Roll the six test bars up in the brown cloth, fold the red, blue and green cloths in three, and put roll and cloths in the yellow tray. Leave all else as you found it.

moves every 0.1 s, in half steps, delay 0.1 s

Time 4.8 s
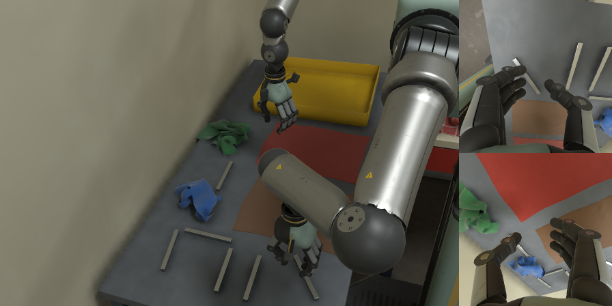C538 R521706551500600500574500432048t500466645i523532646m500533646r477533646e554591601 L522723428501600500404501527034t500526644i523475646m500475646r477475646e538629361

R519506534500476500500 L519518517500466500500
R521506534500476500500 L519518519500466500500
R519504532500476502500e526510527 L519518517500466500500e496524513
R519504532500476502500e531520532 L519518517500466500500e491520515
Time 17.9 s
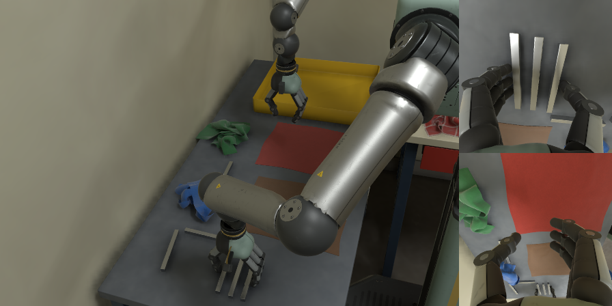C538 R529709565500600500594499465049t500466645i523532646m500533646r477533646e567596614 L487745440500600500404500528074t500549645i523457647m500457647r477457647e521644382

Lt500492500i500512500m500512500r500512500
Lt500492500i500512500m500512500r500512500
Lt500491500i500512500m500512500r500512500
Lt500490500i500512500m500512500r500512500
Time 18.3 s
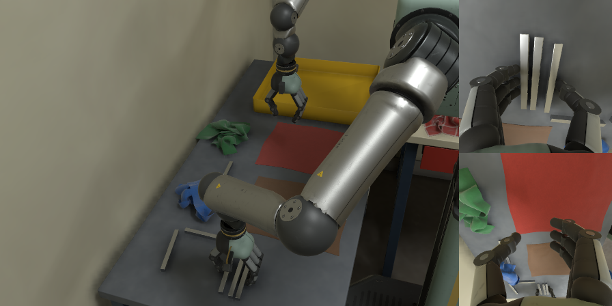C538 R529709565500600500594499465049t500466645i523532646m500533646r477533646e567596614 L487745441500600500404500528051t500540645i523472647m500471647r477471647e521644382

Lt500488500i500506500m500506500r500506500
Lt500488500i500505500m500505500r500505500
L502500500t500487500
Lt500498499i500503499m500503499r500503499
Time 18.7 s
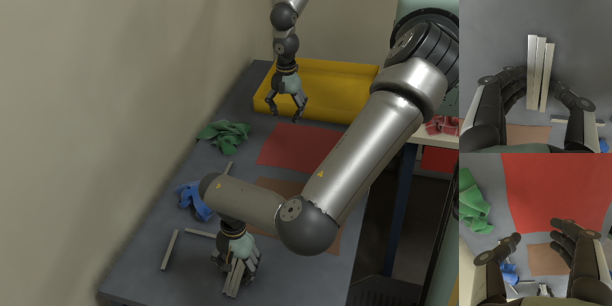C538 R529709565500600500594499465049t500466645i523532646m500533646r477533646e567596614 L487745441500600500404500528034t500530645i523478647m500478647r477478647e521644382

Lt500495497i500506498m500506498r500506498
Lt500489495i500510497m500510497r500510497
Lt500484494i500510497m500510497r500510497
Lt500484495i500508498m500508498r500508498
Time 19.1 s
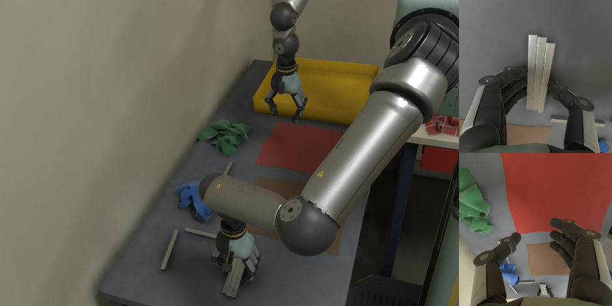C538 R529709565500600500594499465049t500466645i523532646m500533646r477533646e567596614 L487745441500600500404500528031t500529644i523480646m500480646r477480646e521644382

Lt500483495i500509498m500509498r500509498
hold
hold
Lt500484495
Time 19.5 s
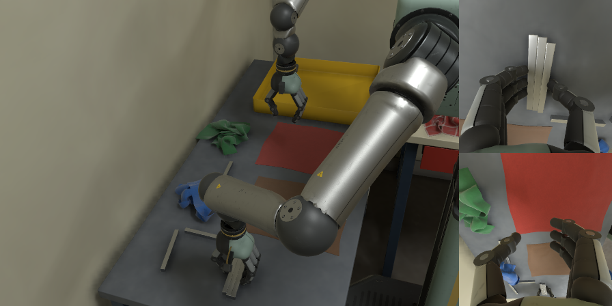C538 R529709565500600500594499465049t500466645i523532646m500533646r477533646e567596614 L487745441500600500404500528031t500529644i523480646m500480646r477481646e521644382

Lr500509497
hold
hold
hold
Lm500509497
hold
hold
hold
hold
hold
Li500509497
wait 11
Lt500484496
hold
hold
hold
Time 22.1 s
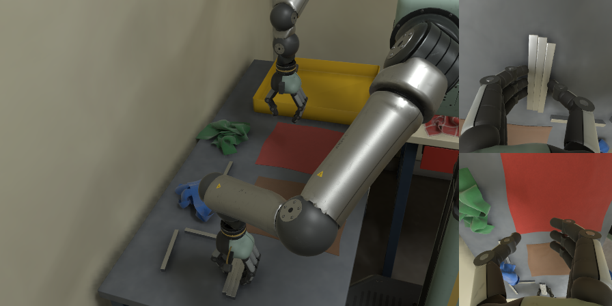C538 R529709565500600500594499465049t500466645i523532646m500533646r477533646e567596614 L487745441500600500404500528031t500529645i523480646m500481646r477481646e521644382

hold
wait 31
L502482500
L504466503
L509454516
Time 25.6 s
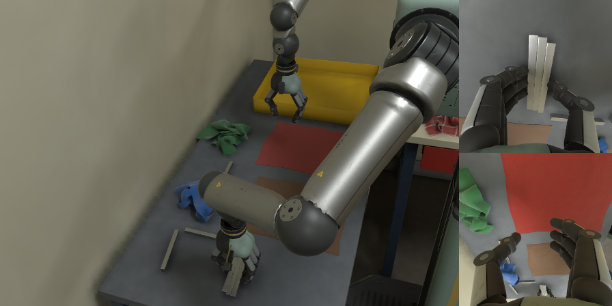C538 R529709565500600500594499465049t500466645i523532646m500533646r477533646e567596614 L487741441500600500404500528031t500529645i523481646m500481646r477481646e520642381

L519456530e482488509
L528470547500502500500e472488524
L534488561e465494537
L535496567500502500500e462498546
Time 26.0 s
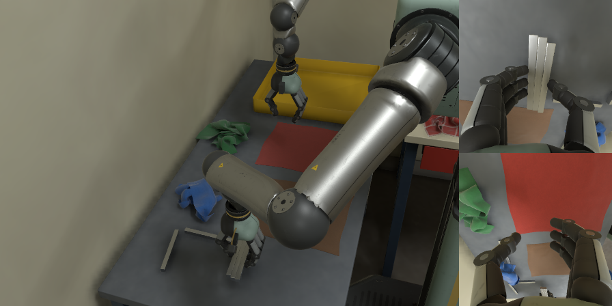C538 R529709565500600500594499465049t500466645i523532646m500533646r477533646e567596614 L493736452500600500404500529031t500529645i523481646m500481646r477481646e516640385

L537498567500504500500e461496550
L538498565e462494554
L538498565500502500500e461494560
L537498567500502500500e461492564
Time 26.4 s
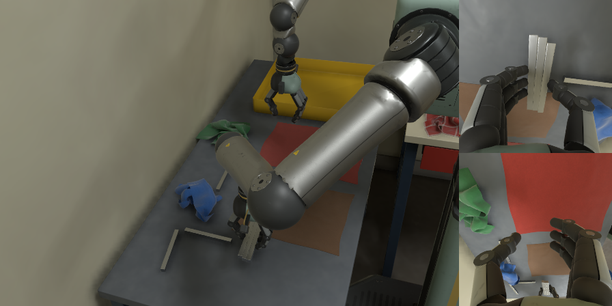C538 R529709565500600500594499465049t500466645i523532646m500533646r477533646e567596614 L501736466500600500405500531031t500529645i523481646m500481646r477481646e508639396

L537496567500502500500e467496565
L537496567500502500500e470496570
L538498565500502500500e469490574
L538498565500502500500e473490577
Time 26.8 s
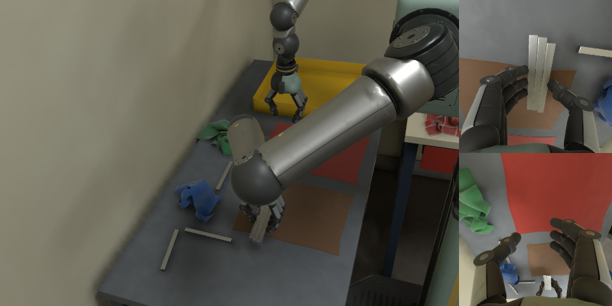C538 R529709565500600500594499465049t500466645i523532646m500533646r477533646e567596614 L508736481500600500405500532031t500529645i523481646m500481646r477481646e501637411

L538498565500502500500e481498576
L538498565500502500500e483494576
L538500563500504500500e489496579
L529514556e499508567
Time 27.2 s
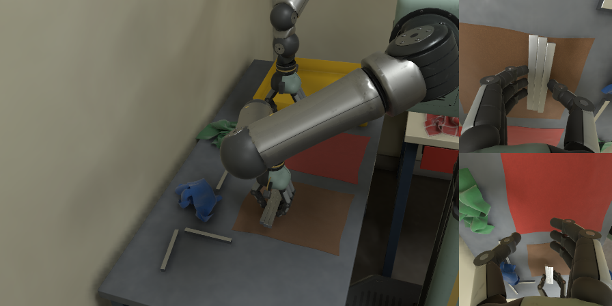C538 R529709565500600500594499465049t500466645i523532646m500533646r477533646e567596614 L515736493500600500406500534031t500529645i523481646m500481646r477481646e497637428

L525530543
L515536521
L505532505
L500520498
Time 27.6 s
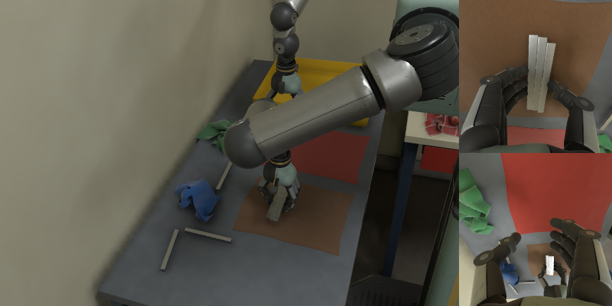C538 R529709566500600499594499465049t500466645i523532646m500533646r477533646e567596614 L518744499500600500406500534031t500529645i523481646m500481646r477481646e499641435

hold
hold
hold
hold
hold
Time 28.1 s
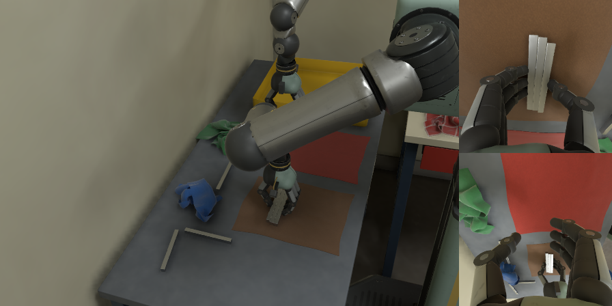C538 R529709565500600500594499465049t500466645i523532646m500533646r477533646e567596614 L518744499500600500406500534031t500529645i523481646m500481646r477481646e500642435

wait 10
Lr500509497
hold
hold
Lt500490498i500505499m500505499r500505499
Lt500498500i500501500m500501500r500501500
Lt500501500i500499500m500499500r500499500
hold
Lt500500499i500499500m500499500r500499500
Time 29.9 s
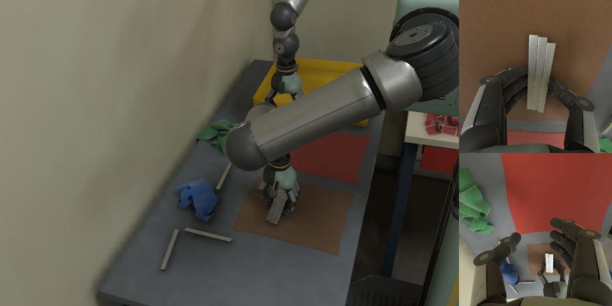C538 R529709565500600500594499465049t500466645i523532646m500533646r477533646e567596614 L518744499500600500406500534035t500531645i523479647m500479647r477479647e500642435

Lt500501500i500499500m500499500r500499500
Lt500504500i500496500m500496500r500496500
Lt500505500i500492500m500492500r500493500
Lt500504500i500492500m500492500r500492500
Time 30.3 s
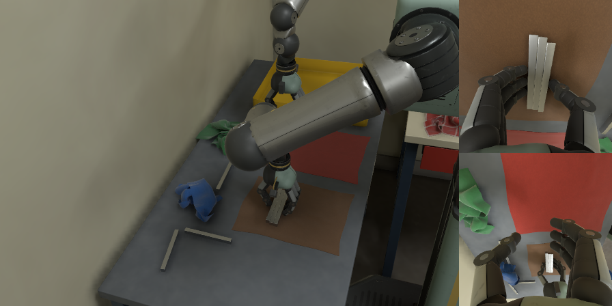C538 R529709565500600499594499465049t500466645i523532646m500533646r477533646e567596614 L518744499500600500406500534040t500534645i523476647m500476647r477476647e499641435

Lt500501500
Lt500499500
L502500498t500498500
Lt500497500
Lt500497500
hold
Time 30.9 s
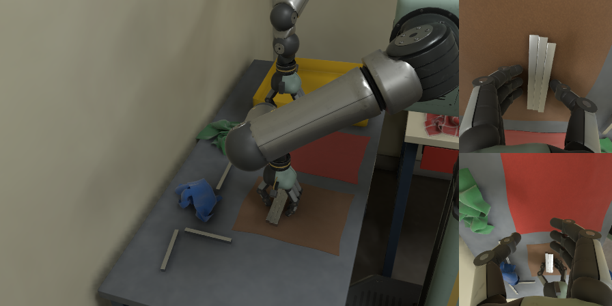C538 R529709565500600499594499465049t500466645i523532646m500533646r477533646e567596614 L518745499500600500406500534044t500532645i523470647m500470647r477470647e500642435

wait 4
L500498498
hold
hold
hold
L502480498t500499500i500501500m500502500r500502500
L501460496500502500500t500496500i500504500m500504500r500504500
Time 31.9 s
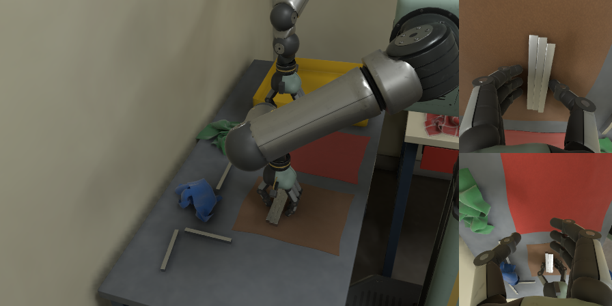C538 R529709566500600499594499465049t500466645i523532646m500533646r477533646e567596614 L518742499500600500406500534043t500532645i523470647m500471647r477471647e499641434

L493446491500508500500t500495499i500503499m500503499r500503499e481462493
L484446485500514500500t500499500i500501500m500501500r500501500e475444494
L473460477500524500500t500499500i500501500m500501500r500501500e480448484
L466480472500532500500t500494499i500504500m500504500r500504500e488464474
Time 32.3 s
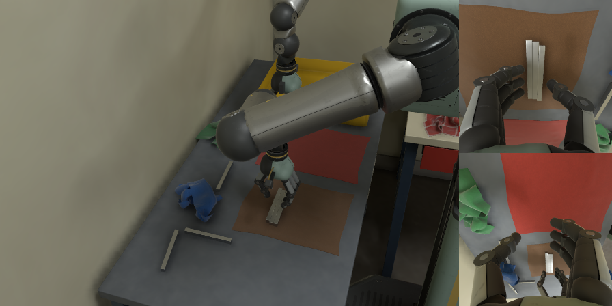C538 R529709566500600499594499465049t500466645i523532646m500533646r477533646e567596614 L513732495500600500412499547038t500529645i523473647m500473647r477473647e495631432

L461490467500534500500t500499500i500501500m500501500r500501500
L461492467500534500500t500496500i500502500m500502500r500502500
L461492467500536500500t500501501i500499500m500499500r500499500
L463492469500536500500
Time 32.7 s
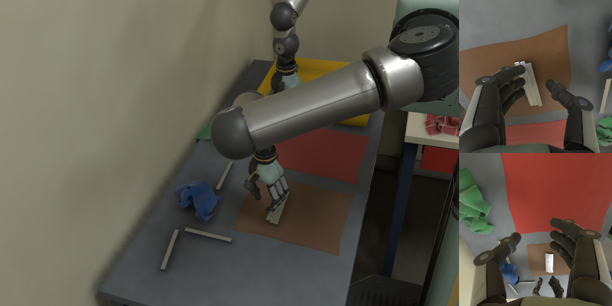C538 R529709565500600500594499465049t500466645i523532646m500533646r477533646e567596614 L506731489500600500425500566033t500526645i523475647m500475647r477475647e494626424

L461492469500534500500
L461492469500534500500t500501500
L461490469500536502500
L463490467500534500500
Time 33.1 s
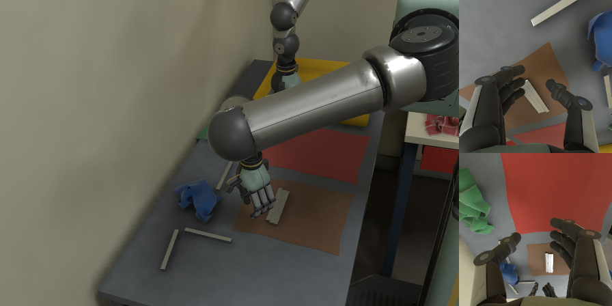C538 R529709565500600500594499465049t500466645i523532646m500533646r477533646e567596614 L496729482500600500448499585035t500527645i523474647m500474647r477474647e494622418

L463492467500534500500e504492474
L461492469500536500500e504492478
L463492469500536500500e501484482
L462492471500534502500
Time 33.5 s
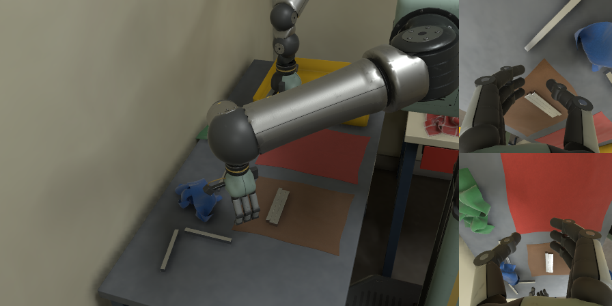C538 R529709565500600500594499465049t500466645i523532646m500533646r477533646e567596614 L488728476500600501468500595036t500528645i523474647m500474647r477474647e494618412

L462496475500534502500
L462500485500536500500
L463506494500536500500
L463510502500534500500
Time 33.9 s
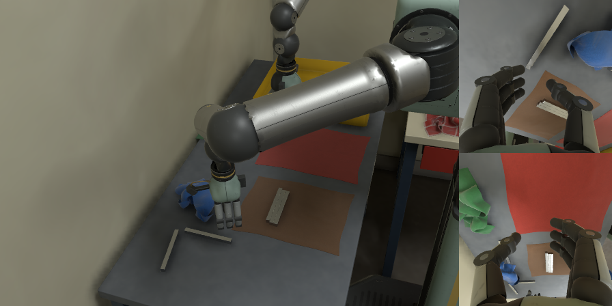C538 R529709565500600500594499465049t500466645i523532646m500533646r477533646e567596614 L480729473500600501494499600036t500528645i523474647m500474647r477474647e494616411

L463512506500534502500
L463512506500536502500
L463512504500536500500
L465510504500534500500
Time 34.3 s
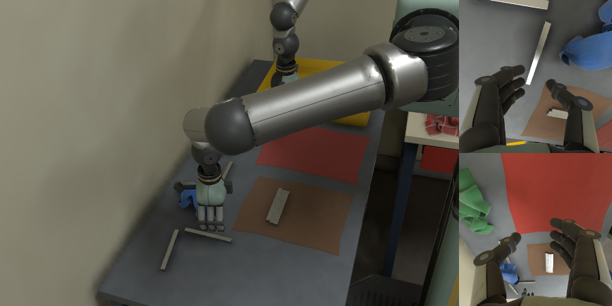C538 R529709565500600500594499465049t500466645i523532646m500533646r477533646e567596614 L471732474500600500520499598036t500528645i523474647m500474647r477474647e493616417

L471510503500526502500
L482506501500520502500
L492502501
hold
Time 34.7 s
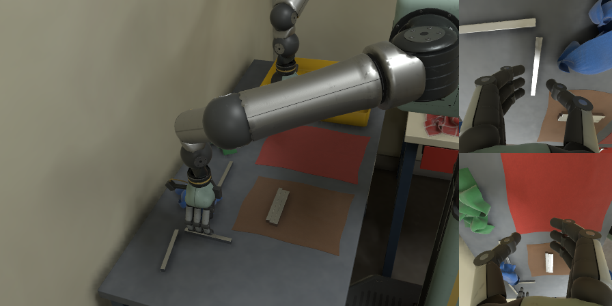C538 R529709565500600500594499465049t500466645i523532646m500533646r477533646e567596614 L466733474500600500535500594036t500528645i523474647m500474647r477474647e492616420

L502498498500500500500
L502498498
hold
L502500500
L502510500
L504522499
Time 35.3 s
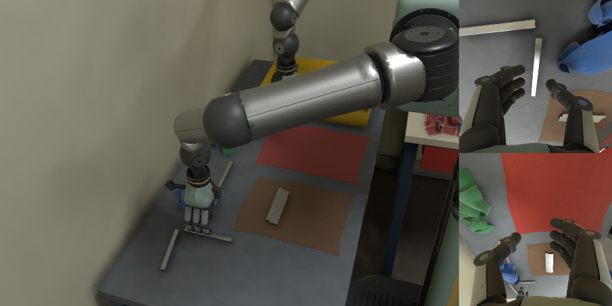C538 R529709565500600500594499465049t500466645i523532646m500533646r477533646e567596614 L466734474500600500535500594036t500528645i523474647m500474647r477474647e492617421

L504536499
L504546499500502500500
L504540501
L502528498
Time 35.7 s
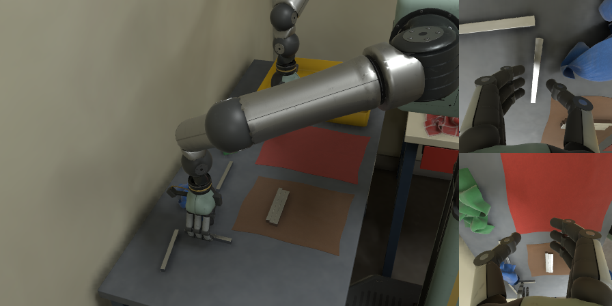C538 R529709565500600500594499465049t500466645i523532646m500533646r477533646e567596614 L467742474501600500536500593036t500528645i523474647m500474647r477474647e493622424

L502514498
hold
L502498500
hold
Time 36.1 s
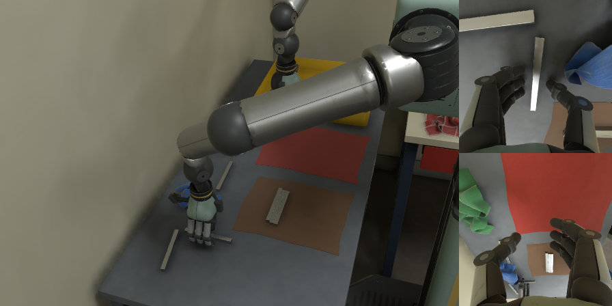C538 R529709565500600500594499465049t500466645i523532646m500533646r477533646e567596614 L467745474500600500536500593036t500528645i523474646m500474646r477474646e493623424

Lt500498500i500501500m500501500r500501500
Lt500495500i500505500m500505500r500505500
hold
Lt500495500i500505500m500505500r500505500
Lt500495500i500505500m500505500r500505500
Lt500495500i500505500m500505500r500505500
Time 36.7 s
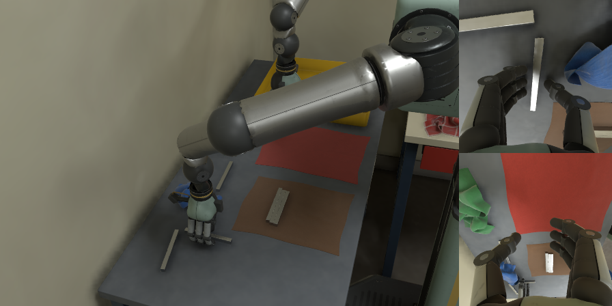C538 R529709565500600500594499465049t500466645i523532646m500533646r477533646e567596614 L466745474500600500536500593026t500523645i523479646m500479646r477479646e493623424

Lt500495500i500505500m500505500r500505500
Lt500495500i500505500m500505500r500505500
Lt500495500i500505500m500505500r500505500
Lt500495500i500505500m500505500r500505500
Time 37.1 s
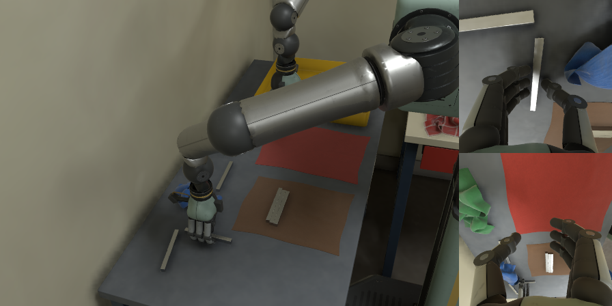C538 R529709565500600500594499465049t500466645i523532646m500533646r477533646e567596614 L466745474500600500536500593015t500517645i523485647m500485647r477485647e493623424

Lt500495500i500505500m500505500r500505500
Lt500497500i500505500m500505500r500505500
Lt500497498i500501499m500501499r500501499
Lt500490496i500504498m500504498r500504498
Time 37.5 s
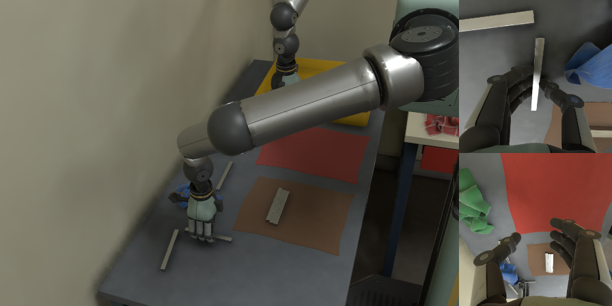C538 R529709565500600500594499465049t500466645i523532646m500533646r477533646e567596614 L466745474500600500536500593009t500515646i523489647m500489647r477489647e493623424

Lt500484493i500507497m500507497r500507497
Lt500483492i500508497m500508497r500508497
Lt500483492i500509496m500509496r500509496
hold
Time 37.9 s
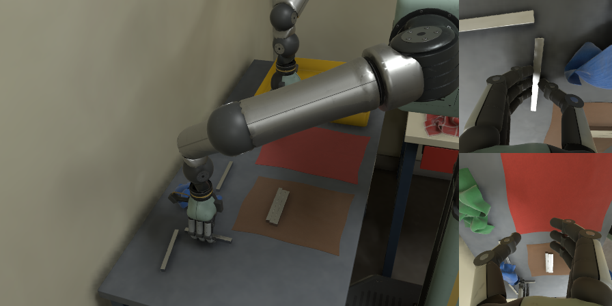C538 R529709565500600500594499465049t500466645i523532646m500533646r477533646e567596614 L466745474500600500536500593007t500513644i523488646m500488647r477489647e493623424

hold
Lt500484493i500509497
hold
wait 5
L501482496500498500500
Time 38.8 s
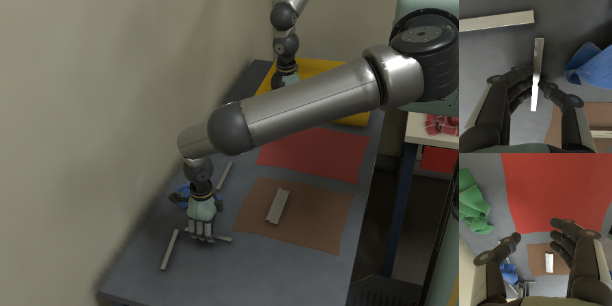C538 R529709565500600500594499465049t500466645i523532646m500533646r477533646e567596614 L466745474500600500536500593007t500513645i523489647m500489646r477489646e493623424

L499466494500492500500
L496458489500482500500
L494464485500472500500
L492478485500468500500
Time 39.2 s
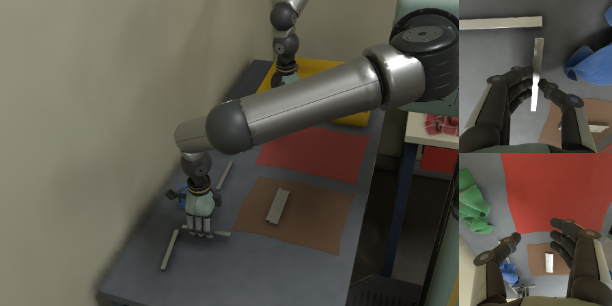C538 R529709565500600500594499465049t500466645i523532646m500533646r477533646e567596614 L465738472500600500524500597007t500513645i523488647m500489646r477489646e493620420

L490490486500466500500
L491496484500464500500
L489496484500464500500
L489496484500464500500
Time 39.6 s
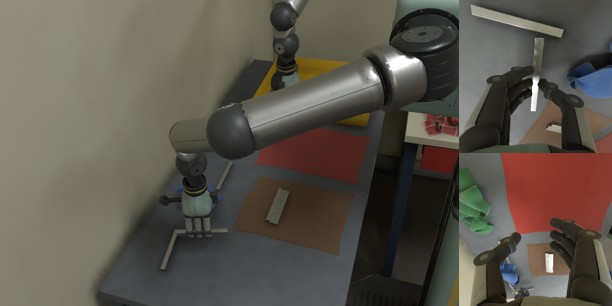C538 R529709565500600500594499465049t500466645i523532646m500533646r477533646e567596614 L462737469500600500494500600007t500513645i523488647m500489646r477489646e494620417

L491496484500464500500
L491496484500464500500
L489498484500466500500
L488496486500464500500
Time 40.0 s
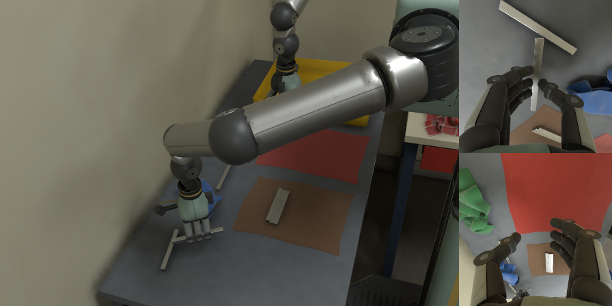C538 R529709565500600500594499465049t500466645i523532646m500533646r477533646e567596614 L459736465500600500468500595007t500513645i523488647m500489646r477489646e494622415

L490496486500464500500
L491496484500464502500
L491496484500466502500
L490498490500464500500
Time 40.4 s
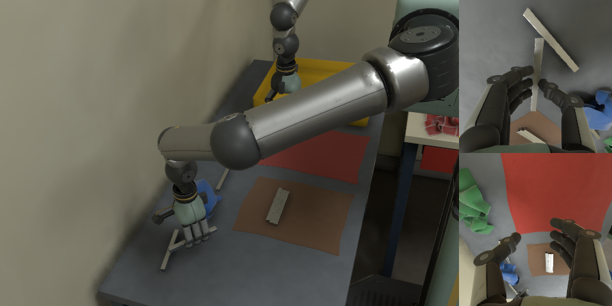C538 R529709565500600500594499465049t500466645i523532646m500533646r477533646e567596614 L457736462500600500444500583007t500513645i523488647m500489646r477489646e495623413

L491500494500464500500
L492502499500464500500
L492502499500464500500
L492502499500464500500
